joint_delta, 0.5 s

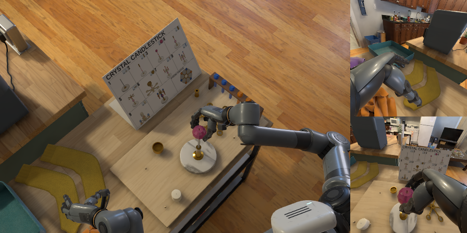R joints 37 47 -31 128 49 -77 72, 545 -40 1060, -5 49 -87, 100 7 -2, 44, tips 16 9 124, 26 71 125, 6 69 125, -14 43 56. L joints -5 34 5 129 1 -80 100, 540 421 1017, 67 -19 -71, -27 -96 0, 96, tips 17 13 122, 29 -106 123, 6 -107 125, -18 -107 121. Torso joints 657. Camera 67 270 2229, 43 -20 -88, -48 -88 -4

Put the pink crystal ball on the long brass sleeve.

R425488449479416578481485t501512499i499493499m500494498r500500500 L499500500501500500500500
